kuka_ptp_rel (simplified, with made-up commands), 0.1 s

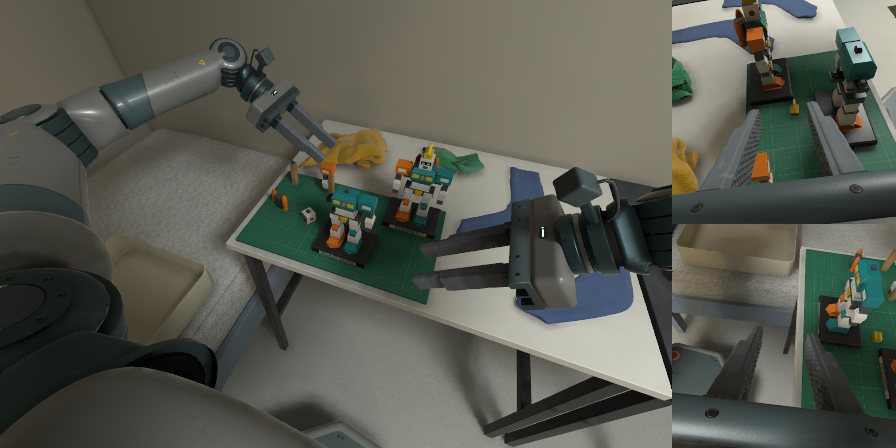R joints 132 22 -139 135 -131 -7 48, 402 51 209, -9 74 -66, 99 12 0, 47. L joints 67 69 -63 88 -48 73 -70, 606 350 181, 11 -81 -58, -99 -14 0, 50. Torso joints 612. Camera 123 41 575, 58 33 -75, 50 -87 0

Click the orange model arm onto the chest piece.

L: PTP_REL {A1 -0.30, A2 -1.22, A3 0.07, A4 -3.43, A5 -0.01, A6 1.26, A7 -2.03}
